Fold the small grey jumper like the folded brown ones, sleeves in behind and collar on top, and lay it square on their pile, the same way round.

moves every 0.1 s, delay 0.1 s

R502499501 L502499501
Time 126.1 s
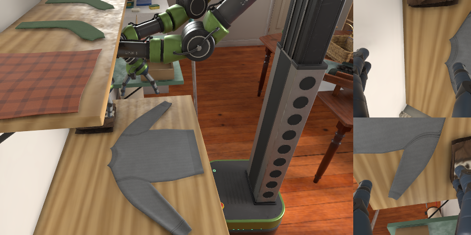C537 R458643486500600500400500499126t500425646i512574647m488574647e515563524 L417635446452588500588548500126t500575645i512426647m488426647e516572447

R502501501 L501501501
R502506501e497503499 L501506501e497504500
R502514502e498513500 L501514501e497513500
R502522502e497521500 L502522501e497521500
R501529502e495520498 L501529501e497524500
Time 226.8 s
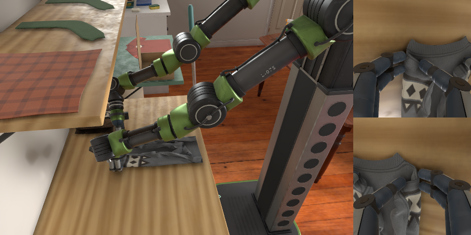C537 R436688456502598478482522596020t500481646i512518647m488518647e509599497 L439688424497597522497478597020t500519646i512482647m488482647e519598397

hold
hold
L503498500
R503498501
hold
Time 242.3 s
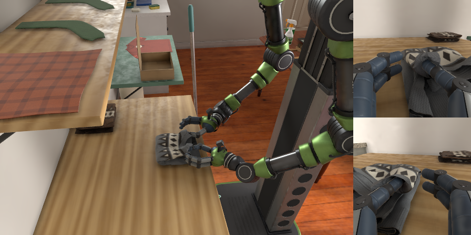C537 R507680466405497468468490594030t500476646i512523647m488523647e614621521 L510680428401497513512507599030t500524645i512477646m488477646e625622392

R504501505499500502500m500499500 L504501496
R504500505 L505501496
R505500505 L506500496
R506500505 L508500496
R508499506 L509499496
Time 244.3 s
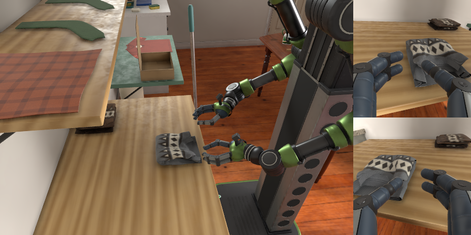C537 R522672474408523468467497594028t500477646i512522647m488522646e637609508 L527672423403522513514501599028t500523645i512478646m488478646e647609402

hold
L500498500
hold
hold
hold
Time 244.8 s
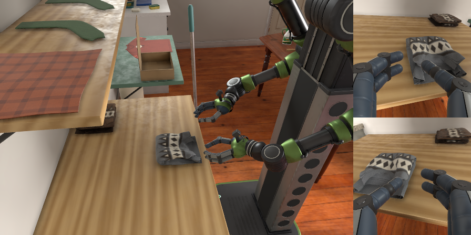C537 R523670475409528469467498594028t500477646i512522647m488522646e640606506 L528669422405528513513500599028t500523645i512478646m488478646e650607405

hold
B502499496
B509496485
R499500500500500499500 B520491468
R497501501 B530486451
B537482438
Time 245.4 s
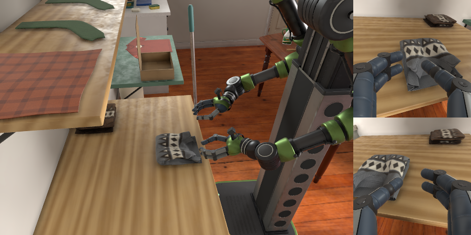C537 R520669481408528474472498596028t500477646i512522647m488522646e638606506 L522669428406527519519500598028t500523645i512478646m488478646e644607404

B541480431
B543479429
B541480432
B535482439
B527486452
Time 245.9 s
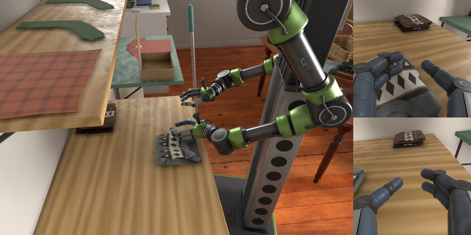C537 R506670510404529497496498600028t500477646i512522647m488522646e628606505 L495670458413528540542500591028t500523645i512478646m488478646e610607405

B518491468
L503499499500500500500 B509496485
hold
hold
L500500498
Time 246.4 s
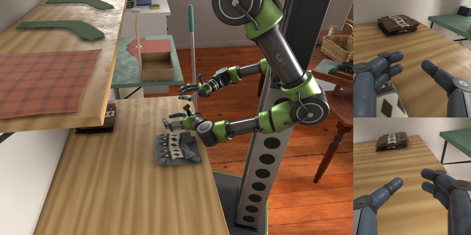C537 R504670520404529504504498600028t500477646i512522647m488522646e624606505 L489669470416528547549500587028t500523645i512478646m488478646e596607407

hold
hold
hold
hold
hold
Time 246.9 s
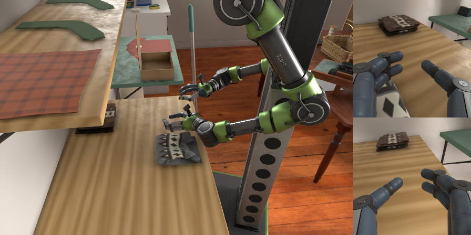C537 R504670520404529504504498600028t500477646i512522647m488522646e624606505 L489670469416528547549500587028t500523645i512478646m488478646e597607408

hold
R495499495499497499500t500497500i500503500m500503500 L499499501499500496500t500503500i500497500m500497500
R490498491497493497500 L498498502499500491500
R485496487496490496500 L498498502498500488500
R484496486496489495500 L498498501498499487500
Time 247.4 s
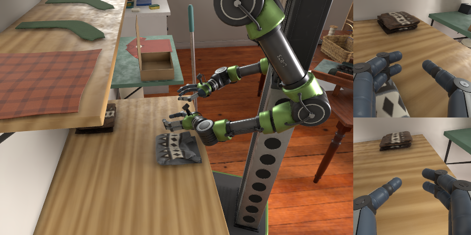C537 R503669518405531499499500600033t500474646i512524647m488524647e624607508 L489669469418533547549498587033t500525645i512476646m488476646e597607407

R484496484496488494500 L498498499497499486500
R485496483496488494500 L498497498497498485500
R485496482496488493500 L498497496496498485500
R485496481497488493500 L498498496496497485500
R486496480497487492500 L498498495496496485500
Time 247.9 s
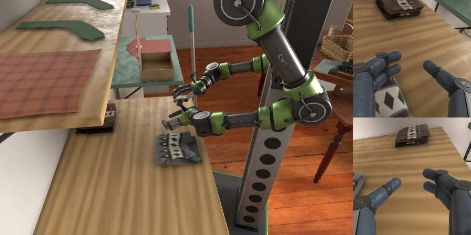C537 R496668510409538481483506598034t500474646i512525647m488525647e620612515 L489669469426552543546492588034t500526645i512475646m488475646e597606408

R486496480498487492500 L498498494496495485500
R486497480498487491500 L498498491495494484500
R486497479499487491500 L497498489495493484500
R487498478499487490500 L497498488494491484500
R488498478500487490500 L497498487494490485500
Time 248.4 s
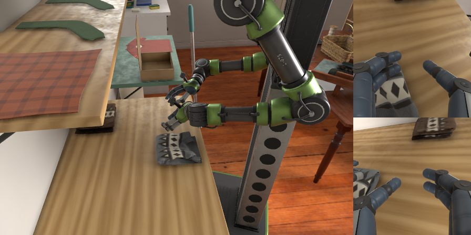C537 R491666501420548464466512593034t500474646i512525647m488525647e612618523 L488668465437570534536488592034t500526645i512475646m488475646e597607409

R489499478501488489500 L498499486494489485500
R489499478502488489500 L498499484494488485500
R490500478503488489500 L498499483494487485500
R490501478503488489500 L498499482494486486500
R491502478504489489500 L498500482495485487500
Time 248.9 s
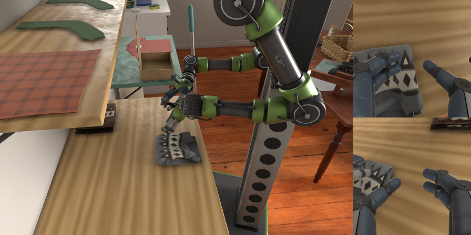C537 R486667491436561452452517586034t500474646i512525647m488525647e600624529 L488668458450585517518490598034t500526645i512475646m488475646e595609409

R491502478504489489500 L497500481495484487500
R492503478506489489500 L497500481495483488500
R493504479506490489500 L497501481495482488500
R493504479507490489500 L497501481495481490500
R494505480507491489500 L497501481495481490500
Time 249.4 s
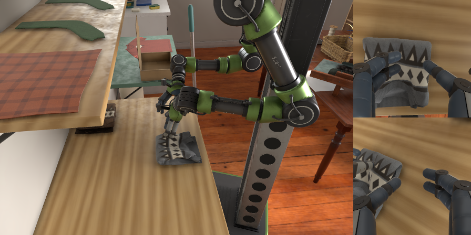C537 R483668482455573449442519579034t500474646i512525647m488525647e585628532 L487669450465594501492496600034t500526645i512475646m488475646e592611411

R494504480508492490500 L497501482496480491500
R495505481509492490500 L497502483496480492500
R495504481509493491500 L497502483497479494500
R495504482509493491500 L497503484497479494500
R496504482510494491500 L497503485498478495500
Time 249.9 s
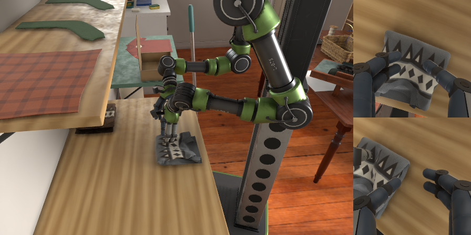C537 R481671473472585455436519574034t500474646i512525647m488525647e571629531 L486670442478597487463504593034t500526645i512475646m488475646e588614412

R496503482510495492500 L496503486499478496500
R497503483510496493500 L496503487499479497500
R497502483510496494500 L496503488499479498500
R498502485510496494500 L496503489500479499500
R498501485510496494500 L495502490500480500500
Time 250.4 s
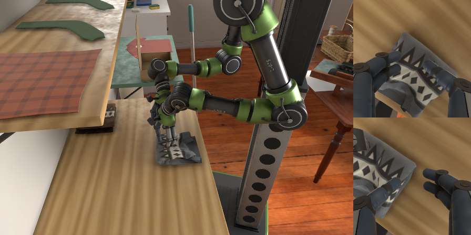C537 R480673466485593466432515572034t500474646i512525647m488525647e558629528 L484671436489597481436508577034t500526645i512475646m488475646e586616413

R498500485510497495500 L495502491501480500500
R498499485510498495500 L494502492501481501500
R499499486509499496500 L495502492501481501500
R500499487509499496500 L495502493501483502500
R500498491506499498500 L496501496501488502500
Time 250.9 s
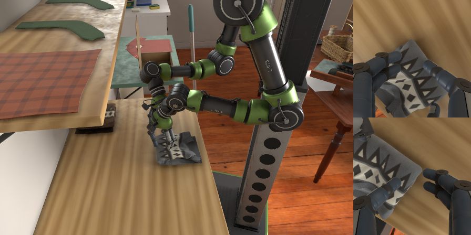C537 R479673460493598480431510572034t500474646i512525647m488525647e549627522 L482673432495598480417507555034t500526645i512475646m488475646e583617414

hold
hold
hold
L502499500500500500500
hold
R502500501 L501499500
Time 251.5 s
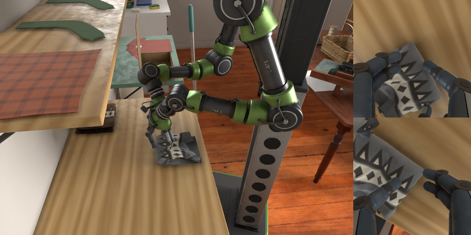C537 R479673458495599484430508571034t500474646i512525647m488525647e546626519 L481673431495598480413505548034t500526645i512475646m488475646e583617414

hold
R502499501
hold
hold
hold
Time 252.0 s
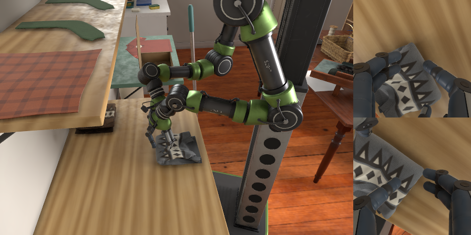C537 R479673459495599484431508571034t500474646i512525647m488525647e546626520 L481673431495598481413505548034t500526645i512475646m488475646e583617414

R501503500 L501503501
R501506500 L501506501
R501510500500500499500 L501509501500500499500
R501511500 L501510501
R500512500 L501512501
R500512500 L500512501
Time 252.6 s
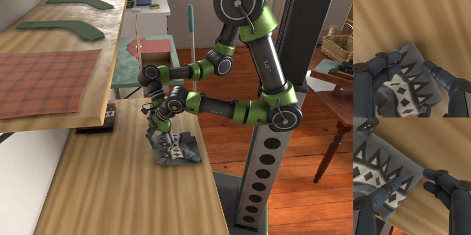C537 R479676459496599484431508572034t500474646i512525647m488525647e546626520 L481675431496598481413506548034t500526645i512475646m488475646e582617414

R500512500500500499500 L501513501500500499500
R500512500 L500512501
R500512500 L501512501
R501512500 L501512501500499499500
R501512500500500499500 L501512502
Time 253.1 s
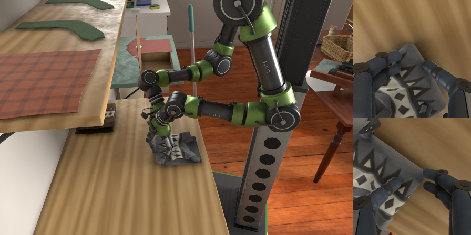C537 R479681458497599484431509571034t500474646i512525647m488525647e545626519 L480681432497598481413507548034t500526645i512475646m488475646e581618414

R501511500 L501512502
R500511500 L500510501
R500510500 L501509501
L500506500
Lm500500501
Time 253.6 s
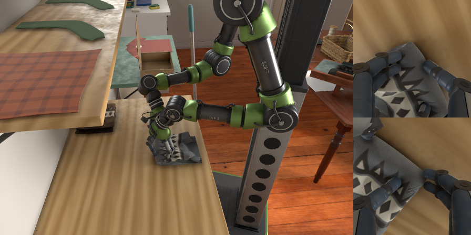C537 R479686458498599484431510571035t500473646i512525647m488525647e544626519 L480686432498598480412508548034t500526645i512475646m488475646e580619414

Rt500501500 L501503500500500500500
hold
hold
hold
L500502500500500500500
hold
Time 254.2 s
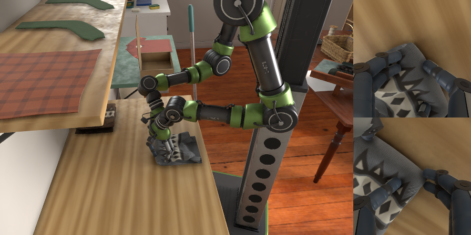C537 R479686458498599484431510571034t500474645i512525647m488525647e544626519 L481686432498598480412508548034t500526645i512475646m488475646e580619414

hold
Rt500501500 L501501500m500500501
hold
hold
L501502500t500501500
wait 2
Rt500505500i500494500m500495500 Lt500495500i500504500m500505500
R501502500 L502502500t500495500
R502502499 L503502499i500504500
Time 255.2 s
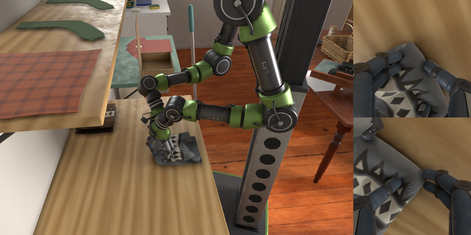C537 R479686458498599483431510571033t500474645i512524647m488525647e544626519 L481686432499598480412508548034t500526645i512475646m488475647e580619414

R503503499t500499500i500494500m500495500 L503502499t500495500i500505500m500505500
R503502499t500499500i500494500m500495500 L503502499t500495500m500505500
R503502499i500494499m500495500 L503502499t500495500i500505500m500505500
R503502498i500493499m500495500 L504502498t500494500i500505500
R504502498i500494499m500495500 L504502498t500494499i500505500m500500501
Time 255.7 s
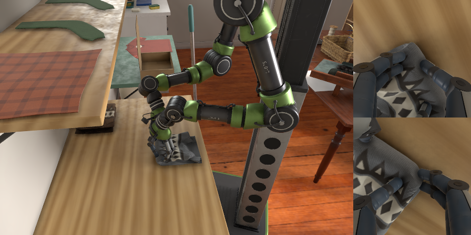C537 R479686458498599484431510571024t500476645i512516647m488517647e544626519 L481686432499598480413508548024t500521646i512481647m488479646e580618414

R504502497i500495500m500495500 L504502498t500493499i500505500m500499500
R504502498i500495500m500495500 L504502498t500498499i500505500
R503502498i500495500m500495500 L505503498i500505500
R503502499i500494500m500495500 Li500506500
Ri500494500m500494500 L503502499i500506500
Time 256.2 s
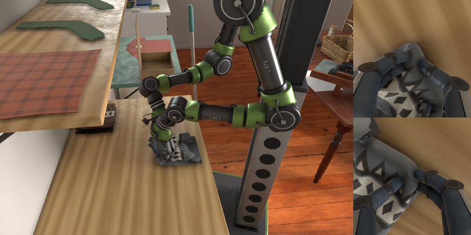C537 R480686457498599484431510571018t500476645i512510647m488511647e545626519 L482686431498598480412508548018t500519646i512487647m488479646e582618414

Ri500493499m500494499 Li500507499
Ri500493499m500494499 Lt500498499i500507499
Ri500493499m500494500 Li500508499
Ri500497499m500497500
R502503500t500512496i500489494m500491495 Lt500499500i500508499
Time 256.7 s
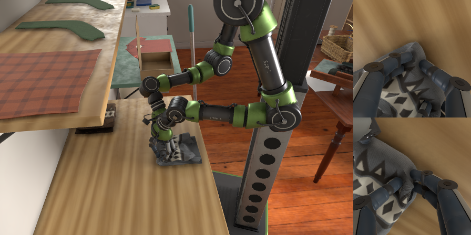C537 R480686456498599484431510571012t500476645i512505648m488504647e545626519 L483686431498598480412508548016t500520646i512492648m488480645e582618414

Rt500524491i500481489m500483490 L502503500t500487495i500512494m500507498
R501502500t500531485i500476485m500478486 Lt500475489i500520489m500516495
Rt500527487i500479487 L502502500t500468482i500525484m500522491
Lt500474485i500522486m500519493
Li500523486
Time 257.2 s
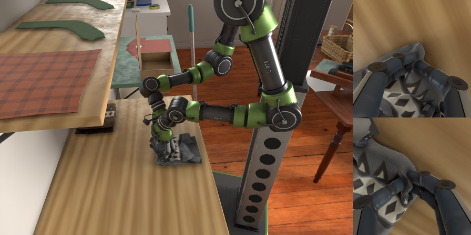C537 R481687456498599484431510571000t500482643i512500645m488499645e545626519 L483686431498598480412508548001t500511643i512497646m488488643e582618414

Lt500477487
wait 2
R493497500500500501500 L493498499
R486493500499500502500 L486495498499500500500
R480491500499499503500 L481493497
R480491501499499503500 L480493497498500501500
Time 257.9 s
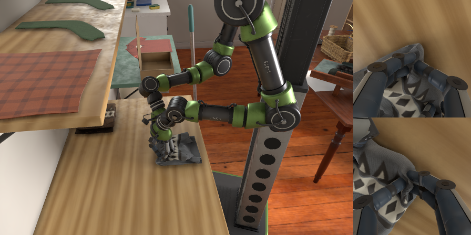C537 R479686456497599483431510571000t500483643i512500645m488499644e544625518 L481685431498598480412508548000t500510642i512497646m488490643e581618415

R480491500499499504500 L480492497
R480491499499500504500 L480492497499499501500
R480492499499500504500 L481492497499499501500
R481493498499500503500m500482489 L482493497499499502500m500513494
R481495497499499503500 L482494497499499502500
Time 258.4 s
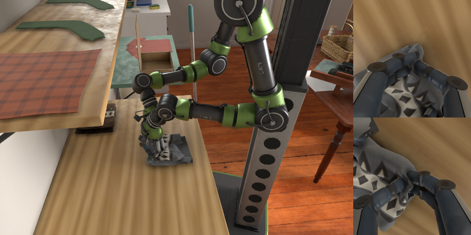C537 R470682456492598482429508570000t500483643i512500645m488499644e539624517 L472682429498598479412508547000t500510642i512497646m488491643e574622418

R480496496499499504500 L482495496499498502500
R480495496499498504500 L482495496499498502500
R482496496500498504500 L483496496499498502500
R482496496500498504500 L483496496500498503500
R481497495500498504500 L483497495500498503500
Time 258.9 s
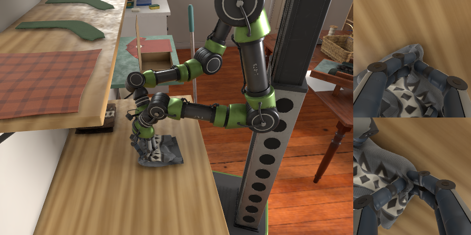C537 R461680454488597480428505569000t500483643i512500645m488499644e533621514 L464680428496597477411507545000t500510642i512497646m488491643e568624420

R480496495500498504500 L483497495500497503500
R481497495500497504500 L484497494500497502500
R481497494500497504500 L484497494500497503500
R481497493500497504500 L484497494500497503500
R481497493500497504500 L484497494500497503500
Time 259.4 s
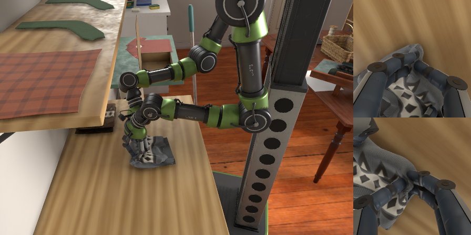C537 R452679452483597480425501566000t500483643i512500645m488499644e526617511 L456679425493597477409503541000t500510642i512497646m488491643e562626422

R481497494500497504500 L484497494500497503500
R481498494501497504500 L484497493500497504500
R480497493501497504500 L484498494500497504500
R481497493501498504500m500482489 L483498494501498504500
R482497494501498504500 L484498494501498504500
